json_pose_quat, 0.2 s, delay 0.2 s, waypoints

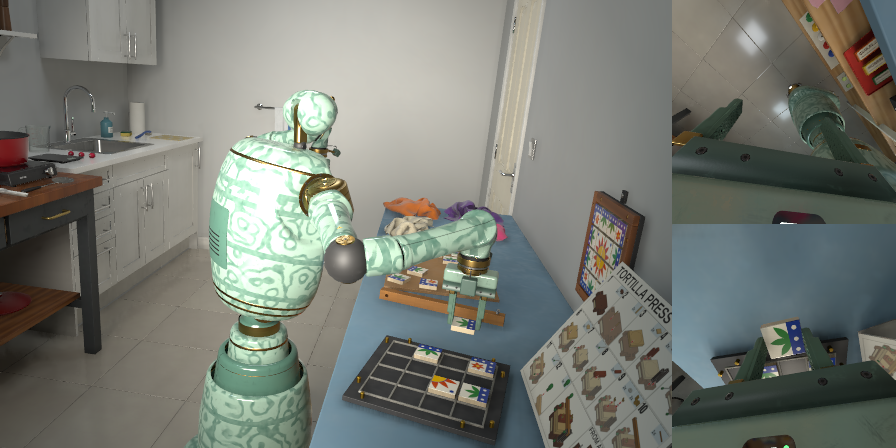R 273 -583 70, 0 1 -100, 70 -72 -1, 49. L 320 340 166, 0 0 -100, 0 -100 0, 110. Base. Camera -489 -1419 569, 44 86 -26, 90 -44 7
{"right": {"position": [0.273, -0.583, 0.070], "rotation": [0.004, -0.926, -0.377, -0.003], "gripper": 0.049}, "left": {"position": [0.320, 0.340, 0.166], "rotation": [0.000, -1.000, -0.001, -0.001], "gripper": 0.110}, "base": [0.000, 0.000, 0.000]}

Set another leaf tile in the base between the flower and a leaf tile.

{"right": {"position": [0.226, -0.672, 0.064], "rotation": [-0.001, -0.932, -0.363, 0.002], "gripper": 0.039}, "left": {"rotation": [0.000, -1.000, 0.000, 0.000]}, "base": [0.000, 0.000, 0.001]}
